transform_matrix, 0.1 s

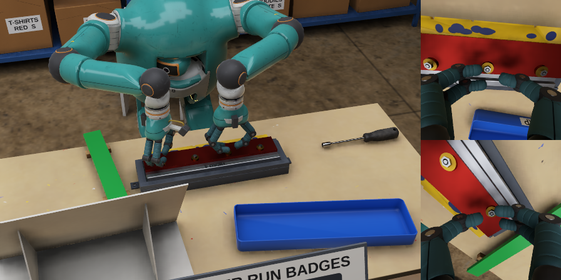R 605 -142 72, 0 1 -100, 82 -58 0, 19, tips 0 -20 130, 12 13 129, -12 19 132. L 611 41 72, 0 1 -100, -2 100 1, 19, tips 0 20 130, 12 -20 131, -12 -13 129. Base. Camera 1699 -270 1021, -76 18 -63, 23 97 -1
right matrix: 0.579 0.816 0.001 0.605 0.816 -0.579 0.010 -0.142 0.009 -0.005 -1.000 0.072; gripper: 0.019; thumb: 0.000 -0.020 0.130; index: 0.012 0.013 0.129; middle: -0.012 0.019 0.132
left matrix: -1.000 -0.017 0.000 0.611 -0.017 1.000 0.008 0.041 0.000 0.008 -1.000 0.072; gripper: 0.019; thumb: 0.000 0.020 0.130; index: 0.012 -0.020 0.131; middle: -0.012 -0.013 0.129
base: 0.000 0.000 0.000

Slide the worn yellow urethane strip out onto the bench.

right matrix: 0.832 0.555 0.000 0.598 0.555 -0.832 0.010 -0.145 0.006 -0.008 -1.000 0.074; gripper: 0.040; thumb: 0.000 -0.030 0.130; index: 0.012 0.027 0.130; middle: -0.012 0.028 0.131
left matrix: -0.999 0.045 0.000 0.603 0.045 0.999 0.008 0.052 0.000 0.008 -1.000 0.073; gripper: 0.040; thumb: 0.000 0.029 0.130; index: 0.012 -0.029 0.130; middle: -0.012 -0.027 0.130
